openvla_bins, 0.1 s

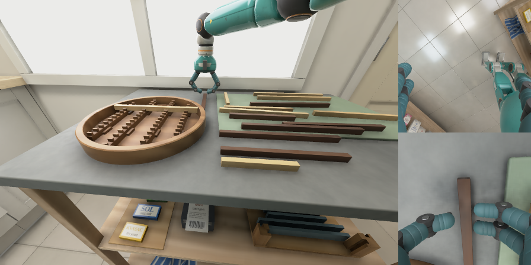R 24 -175 590, 0 84 54, 100 5 -7, 21, tips 0 -20 130, 12 18 130, -12 17 130. L -433 25 -258, 1 84 54, 69 -39 60, 126, tips 0 75 145, 12 -74 147, -12 -74 147. Base. Head -46 33. Camera 195, 0 -84 -54

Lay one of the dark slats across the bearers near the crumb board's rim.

128 128 128 128 128 128 47 128 128 128 128 128 128 128 128 128 128 128 128 128 128 128 255 128 128 128 128 128 128 128 128 128 128 128 128 128 128
